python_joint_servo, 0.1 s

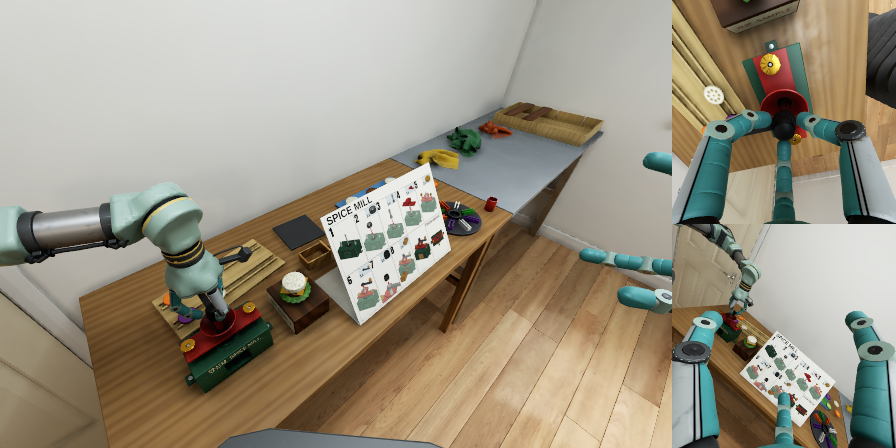R joints 20 44 39 125 -91 101 -143, 361 -290 462, 44 90 -7, 90 -43 9, 142, tips 0 -82 147, 71 41 147, -71 41 147. L joints 91 57 -98 118 -124 100 -91, 427 280 177, 0 0 -100, -52 -86 0, 34, tips 0 25 147, 22 -12 146, -22 -12 147. Torso joints 474. Base. Camera 111 6 670, 77 6 -63, 7 -100 0
right.servo_j([0.344, 0.772, 0.689, 2.188, -1.586, 1.760, -2.502])
right.gripper.move(0.142)
right.move_thumb(0.000, -0.082, 0.147)
right.move_index(0.071, 0.041, 0.147)
right.move_middle(-0.071, 0.041, 0.147)
left.servo_j([1.590, 0.997, -1.715, 2.064, -2.164, 1.747, -1.582])
left.gripper.move(0.034)
left.move_thumb(0.000, 0.025, 0.147)
left.move_index(0.022, -0.012, 0.146)
left.move_middle(-0.022, -0.012, 0.147)
torso.move(0.474)
base.move(0.000, 0.000, 0.000)

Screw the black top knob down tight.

left.servo_j([1.579, 0.999, -1.700, 2.062, -2.170, 1.754, -1.489])
left.gripper.move(0.033)
left.move_thumb(0.000, 0.024, 0.146)
left.move_index(0.021, -0.012, 0.147)
left.move_middle(-0.021, -0.012, 0.147)
